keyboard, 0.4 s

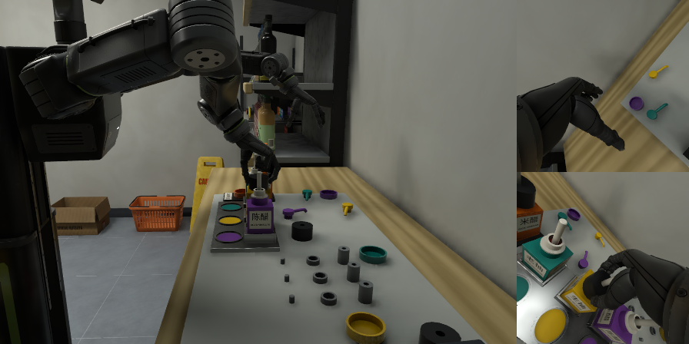R 1 226 855, -1 100 0, 98 1 18, 40, tips 8 13 104, 21 64 105, 6 67 106, -8 36 47, -18 35 43. L 144 125 1131, 1 100 0, -98 1 19, 81, tips 13 10 103, 18 -89 104, 3 -90 105, -11 -90 102, -24 -88 86. Base. Camera 1217, 0 24 97, 100 0 0

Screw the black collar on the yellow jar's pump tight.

R> r1 w2 e1 x16 thumb 4 1 -1 middle 1 -1 0 L> w2
